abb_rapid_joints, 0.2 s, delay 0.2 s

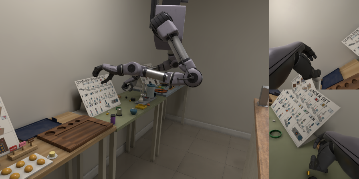R joints -29 32 105 33 -34 0, 329 -397 893, 3 9 -100, 99 10 4, 12, tips 15 27 109, 23 65 109, 5 44 74, -11 40 66, -27 38 59. L joints -40 17 139 0 -19 5, 370 280 1144, 67 -2 -74, -72 22 -66, 40, tips 15 -19 124, 23 -74 125, 5 -75 125, -13 -75 122, -34 -75 109. Torso joints 648. Base. Camera 1 1384 1393, 14 -96 -26, -99 -16 6
T_ROB_R: MoveAbsJ [-28.8,31.6,104.6,33.4,-34.3,0.4], vmax, fine, tool0;
T_ROB_R: g_MoveTo 12.2;
T_ROB_R: Set_thumb [15.0,27.4,108.6];
T_ROB_R: Set_index [22.6,65.3,109.2];
T_ROB_R: Set_middle [5.0,43.8,74.4];
T_ROB_R: Set_ring [-11.3,40.1,66.1];
T_ROB_R: Set_little [-27.0,37.5,59.4];
T_ROB_L: MoveAbsJ [-40.1,17.2,138.8,0.1,-19.2,5.4], vmax, fine, tool0;
T_ROB_L: g_MoveTo 40.4;
T_ROB_L: Set_thumb [15.1,-19.0,124.1];
T_ROB_L: Set_index [22.9,-74.3,125.4];
T_ROB_L: Set_middle [5.0,-74.6,125.3];
T_ROB_L: Set_ring [-13.3,-74.7,121.8];
T_ROB_L: Set_little [-33.9,-75.0,109.5];
Set_torso [647.8];
Set_base [0.0,0.0,0.0];

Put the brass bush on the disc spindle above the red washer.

T_ROB_R: MoveAbsJ [-28.4,19.7,100.5,-2.8,-32.9,25.6], vmax, fine, tool0;
T_ROB_R: Set_thumb [15.1,27.2,108.6];
T_ROB_R: Set_index [22.2,64.8,109.0];
T_ROB_R: Set_middle [5.0,43.8,74.6];
T_ROB_R: Set_ring [-11.5,40.1,66.2];
T_ROB_R: Set_little [-27.3,37.5,59.5];
T_ROB_L: MoveAbsJ [-40.1,17.3,138.8,0.0,-19.1,5.6], vmax, fine, tool0;
T_ROB_L: g_MoveTo 40.3;
T_ROB_L: Set_thumb [15.2,-18.9,124.1];
T_ROB_L: Set_index [22.7,-73.8,125.3];
T_ROB_L: Set_middle [5.0,-74.0,125.3];
T_ROB_L: Set_ring [-13.6,-75.1,121.7];
T_ROB_L: Set_little [-34.0,-75.2,109.5];
Set_base [-0.1,0.1,0.0];
